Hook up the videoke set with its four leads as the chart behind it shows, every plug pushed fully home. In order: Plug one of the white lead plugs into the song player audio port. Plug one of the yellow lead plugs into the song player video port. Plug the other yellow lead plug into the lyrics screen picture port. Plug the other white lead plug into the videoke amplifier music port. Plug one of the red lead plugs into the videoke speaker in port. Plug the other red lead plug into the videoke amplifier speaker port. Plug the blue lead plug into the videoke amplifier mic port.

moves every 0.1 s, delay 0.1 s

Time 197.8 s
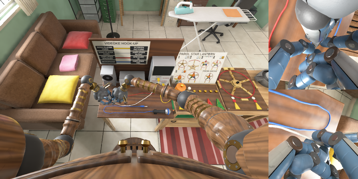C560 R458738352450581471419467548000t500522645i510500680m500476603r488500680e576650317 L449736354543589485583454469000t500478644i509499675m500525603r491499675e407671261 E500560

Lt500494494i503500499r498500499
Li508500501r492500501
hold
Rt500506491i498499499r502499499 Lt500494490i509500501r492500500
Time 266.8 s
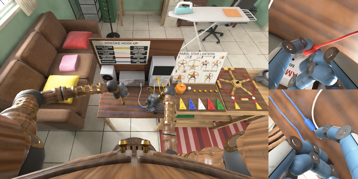C560 R530740346455589500589545499000t500523644i520500679m500475602r480500679e549677242 L478732372518593532464537414000t500478647i516500682m500524603r486499681e376631308 E500560

Rt500506495 L507510508498481505500
L507511510497482503500
L502510516498483501500
Rt500506491 L495507521499484501500e519508505
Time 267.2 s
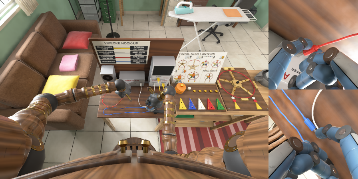C560 R530740346455589500589545499000t500522647i520500679m500476602r480500679e549677242 L480737379503595532491532406000t500478647i516500682m500524603r486499681e389643308 E500560

L491503522500487501500e514503506
Rt500506491 L491501519500491500500e509501505
L495500509500495500500
L499499501
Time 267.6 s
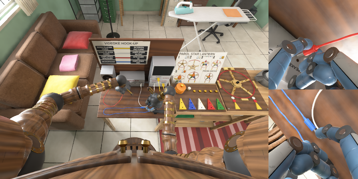C560 R530740346455589500589545499000t500523645i520500679m500476602r480500679e549677241 L476738387498595531505531405000t500478647i516500682m500524603r486499681e394644310 E500560

Rt500505493
Rt500505494
L499499500
L496499503
